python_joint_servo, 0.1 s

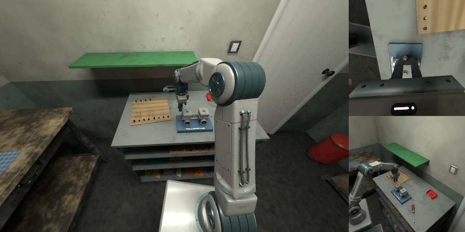R joints -12 29 13 91 -6 60 100, 561 199 165, 1 1 -100, 96 29 1, 18. Torso joints 509. Camera 3 161 672, 69 9 -72, 13 -99 0
arm.servo_j([-0.212, 0.500, 0.223, 1.591, -0.110, 1.053, 1.743])
arm.gripper.move(0.018)
torso.move(0.509)

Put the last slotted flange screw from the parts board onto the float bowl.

arm.servo_j([-0.206, 0.571, 0.295, 1.535, -0.167, 1.053, 1.518])
